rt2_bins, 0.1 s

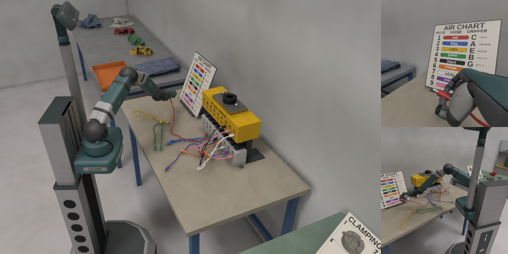R 368 696 942, -19 65 -73, 90 42 14, 2, tips 18 34 106, 18 56 109, 7 45 63. Base. Camera 516 -1315 2060, 0 83 -56, 100 0 -1

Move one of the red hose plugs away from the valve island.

0 124 133 138 133 128 129 255 128 128 128 128 128 128 128 128 128 128 128 128
